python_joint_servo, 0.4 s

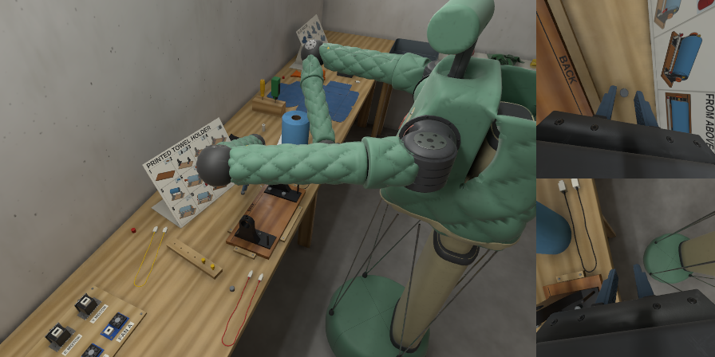R joints 88 19 -120 136 -103 90 29, 392 -50 123, 0 -38 -93, -100 0 0, 29. L joints 88 25 -119 102 67 -77 -36, 736 77 51, 18 30 -94, 86 -52 0, 32. Torso joints 845. Base. Camera 146 1041 1098, 32 -67 -67, -90 -43 -1
right.servo_j([1.541, 0.333, -2.089, 2.365, -1.800, 1.572, 0.508])
right.gripper.move(0.029)
left.servo_j([1.531, 0.429, -2.071, 1.774, 1.168, -1.350, -0.631])
left.gripper.move(0.032)
torso.move(0.845)
base.move(0.000, 0.000, 0.000)

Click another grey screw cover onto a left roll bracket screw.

left.servo_j([1.493, 0.420, -2.077, 1.738, 1.149, -1.326, -0.638])
